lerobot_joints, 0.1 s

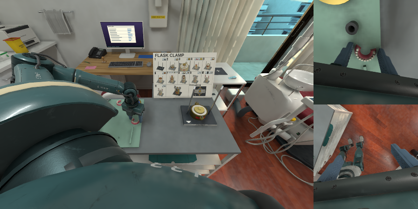R joints -14 134 41 95 -45 103 -148, 373 -303 476, 0 0 -100, 0 -100 0, 110. L joints 71 88 -103 116 -106 62 53, 309 418 22, 0 0 -100, 36 -93 0, 57. Torso joints 495. Base. Head 42 45. Camera 90 54 545, 53 47 -71, 67 -74 0
{"right_j1.pos": -14.1, "right_j2.pos": 133.9, "right_j3.pos": 41.2, "right_j4.pos": 94.6, "right_j5.pos": -44.8, "right_j6.pos": 102.8, "right_j7.pos": -148.2, "right_grip.pos": 100, "left_j1.pos": 70.7, "left_j2.pos": 88.4, "left_j3.pos": -102.8, "left_j4.pos": 115.9, "left_j5.pos": -105.9, "left_j6.pos": 61.6, "left_j7.pos": 52.9, "left_grip.pos": 52, "t1.pos": 494.8, "forward.pos": 0.0, "left.pos": 0.0, "turn_left.pos": 0.0, "pan.pos": 42.1, "tilt.pos": 45.0}

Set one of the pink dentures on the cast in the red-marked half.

{"right_j1.pos": -14.1, "right_j2.pos": 133.8, "right_j3.pos": 41.2, "right_j4.pos": 94.6, "right_j5.pos": -44.8, "right_j6.pos": 102.8, "right_j7.pos": -148.2, "right_grip.pos": 100, "left_j1.pos": 70.7, "left_j2.pos": 88.2, "left_j3.pos": -102.7, "left_j4.pos": 116.1, "left_j5.pos": -106.2, "left_j6.pos": 62.2, "left_j7.pos": 53.4, "left_grip.pos": 43, "t1.pos": 494.8, "forward.pos": 0.0, "left.pos": -0.1, "turn_left.pos": 0.0, "pan.pos": 42.1, "tilt.pos": 45.0}
